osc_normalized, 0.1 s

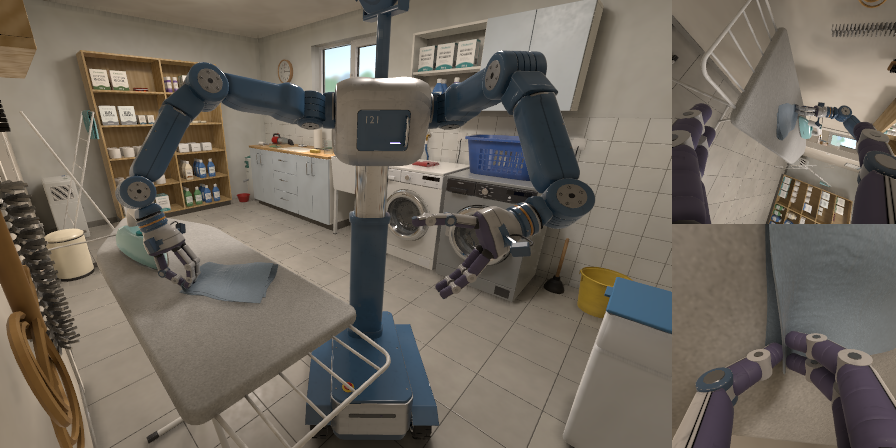R 492 -509 904, 3 34 -94, 8 94 34, 0, tips 0 -8 145, 12 9 145, -12 9 146. L 651 37 1052, 5 -91 -40, 1 -40 92, 126, tips 0 76 146, 12 -74 147, -12 -74 147. Camera 1152 -136 1296, -94 -1 -34, -1 100 0

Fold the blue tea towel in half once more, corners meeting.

[0.000, 0.000, 0.000, 0.000, 0.000, 0.000, 0.89, 0.000, -0.006, 0.006, 0.000, 0.000, 0.000, 0.000, 0.000, 0.000, 0.000, 0.000, 0.000, 0.000, 0.000, 0.000, -1.00, 0.000, 0.000, 0.000, 0.000, 0.000, 0.000, 0.000, 0.000, 0.000]
